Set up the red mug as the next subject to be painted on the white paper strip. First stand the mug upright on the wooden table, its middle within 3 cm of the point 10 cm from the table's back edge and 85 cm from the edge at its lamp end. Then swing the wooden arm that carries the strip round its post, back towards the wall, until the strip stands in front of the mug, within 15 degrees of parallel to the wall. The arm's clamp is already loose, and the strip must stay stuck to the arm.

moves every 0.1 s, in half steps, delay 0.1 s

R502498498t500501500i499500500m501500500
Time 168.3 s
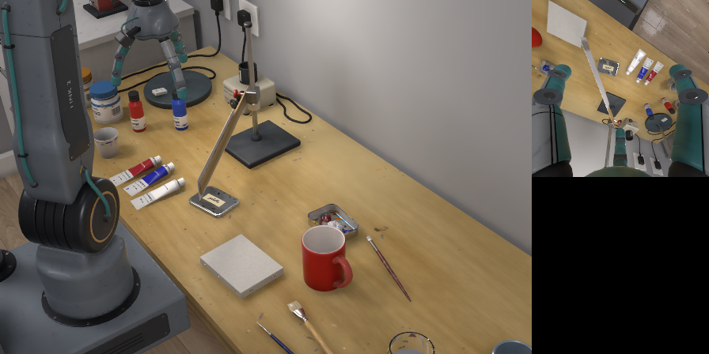C536 R443665562500600500444500583142t500418647i571541647m429541647e419579491

R512504491500504500500t500509500i493496500m507496500
R527514477500512500500t500509503i489494504m511494504
R552528458500520500500t500504500i497498500m503498500
R573538441500530500500t500501499i498499499m502499499
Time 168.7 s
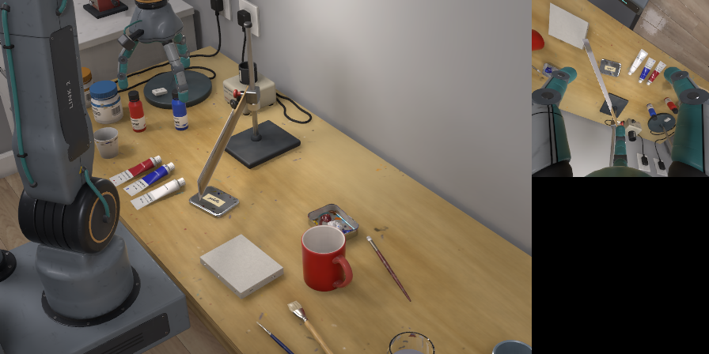C536 R445666560500600500447500585131t500426648i563537648m437537648e419579490

R587542430500534500500i501500498m499500498
R593544424500538500500t500501499i499499499m501499499
R596544422500538500500t500505501i494496501m506496501
R598544420500538498500t500517502i477487502m523487502
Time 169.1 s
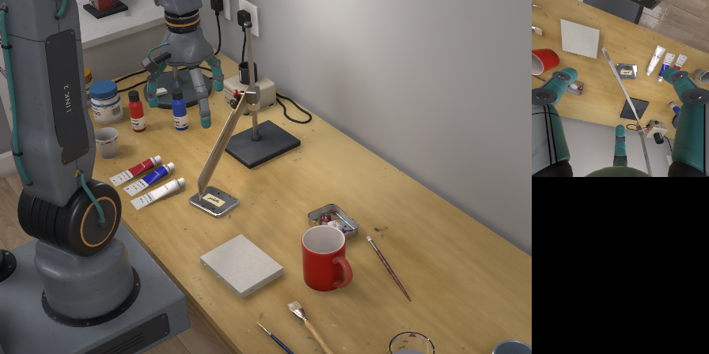C536 R460673549499600500465499594130t500427647i563536647m437536647e421579488

R598544422498536498500t500507501i492496501m508496501
R596544422498536498500t500496498i506504498m494504498
R596546422498538498500t500490498
R596548422498538498500
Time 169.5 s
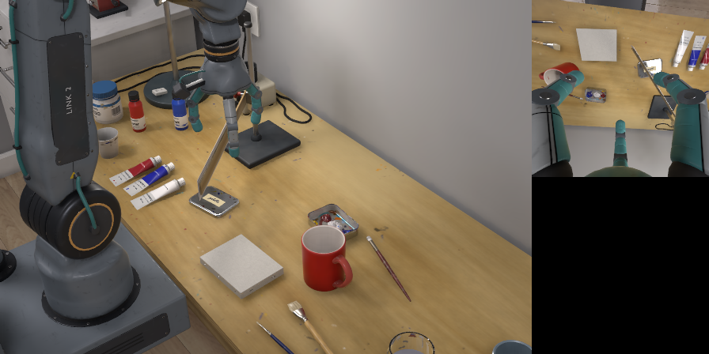C536 R476681536499600500486499599115t500432647i556532648m444532648e425579489

R596548422498538498500t500498500i504502499m496502499
R596550422498538498500
R593554424498540498500
R593558426500540498500
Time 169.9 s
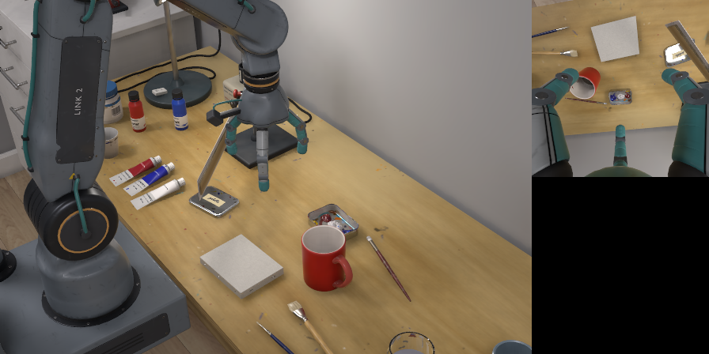C536 R492690523499600500509500600127t500428647i562536647m438536647e435581491

R591562428500542498500
R589566428498542498500
R577564437498538498500
R562556451498530498500
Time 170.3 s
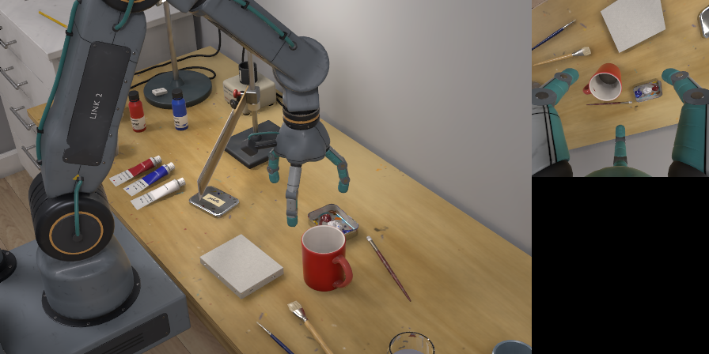C536 R508700511499600500533500595127t500428647i562536647m438536647e450585491

R541538468500520498500
hold
hold
hold
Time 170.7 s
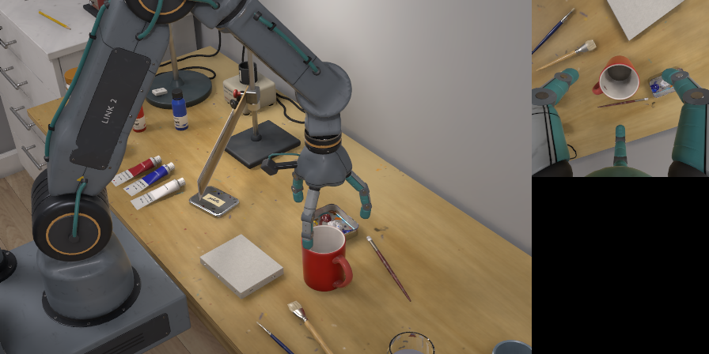C536 R514707505500600500543500590127t500428647i562536647m438536647e459590491

hold
R500528496t500508500i494496500m506496500
R502558494t500513500i489494500m511494500
R502584494i489494500m511494500
R500592496t500507500i489494500m511494500
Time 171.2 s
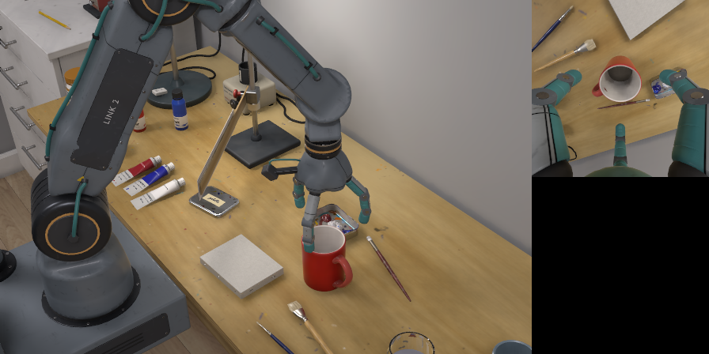C536 R515711505500600500543500590115t500435647i557533647m443533647e462591491

R500580498t500503500i489494500m511494500
R498562500t500503500i489494500m511494500
R498538500t500506500i490494500m510494500
R498522500t500508500i490494500m510494500
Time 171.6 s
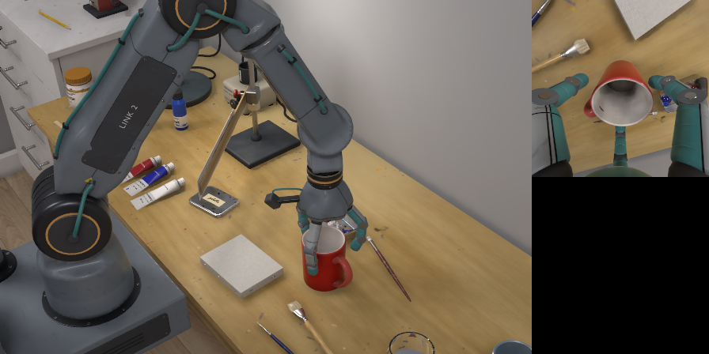C536 R515725504500600500543500590090t500442647i544526647m456526647e471597493

Rt500509500i501500500m505497500
R500504498t500509500m504497500
Rt500511500m499500500
Rt500501500i497498500m503498500
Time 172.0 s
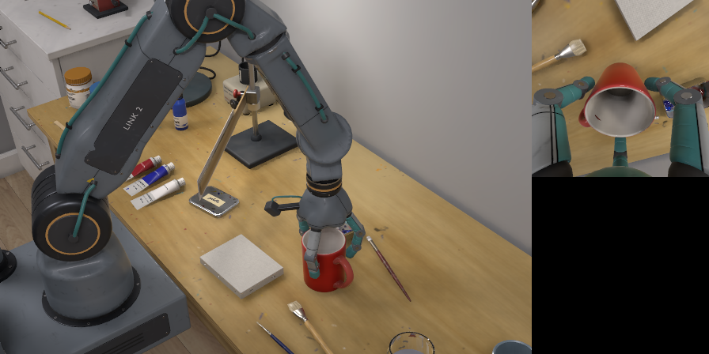C536 R515728504500600500543500590077t500452647i541524647m463522647e473599494

Rt500505499i487493499m511494498
Rt500510498i479488496m520488495
R500488500t500515497i477487494m523486493
R500468500m522487493
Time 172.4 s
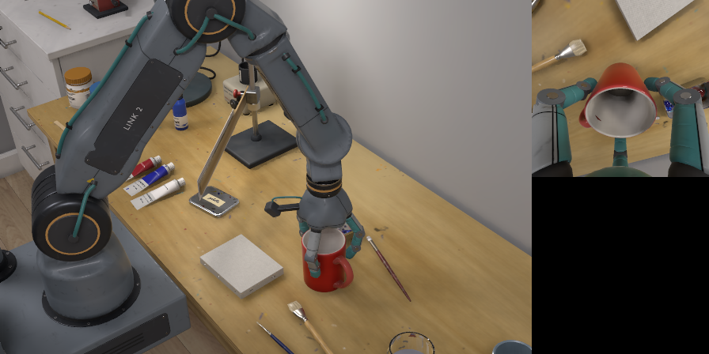C536 R515728504500600500543500590072t500455647i540523647m464521647e473599494

R504440506m522488493
R509412518t500515497
R520410543
R535432572
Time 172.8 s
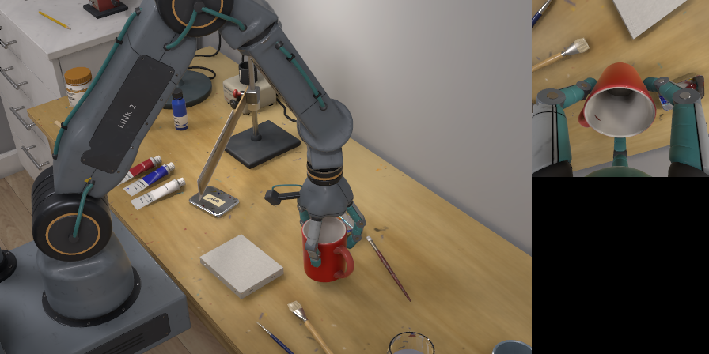C536 R515720505500600500543500590071t500455647i539522647m464520647e468595493

R548464596
R557484611
R557494617
R557496617
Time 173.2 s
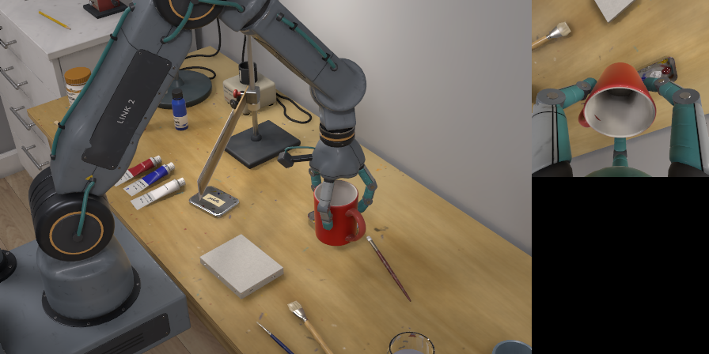C536 R522712520500600500543500590071t500455647i539522647m464520647e468596499

R557498617
R559498617
R559498617
R557498617
